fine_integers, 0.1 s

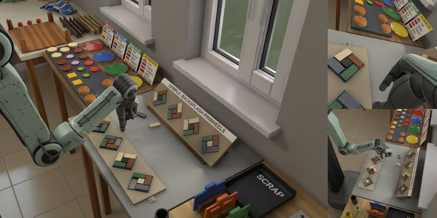R 484 97 58, -15 -12 -98, 58 80 -18, 14, tips 19 33 148, 21 80 150, 8 52 88, -13 48 78. Base. Camera 51 -879 930, 44 67 -60, 84 -54 1
48397,9725,5765,-9402,-28704,2405,1412,1940,3289,14849,2076,8023,14985,792,5201,8756,-1301,4816,7811,0,0,0

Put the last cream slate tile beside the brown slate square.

53345,9242,5736,-7287,-29640,1436,1460,1949,3274,14853,2060,7972,14974,790,5175,8928,-1301,4845,7928,-3,0,-2
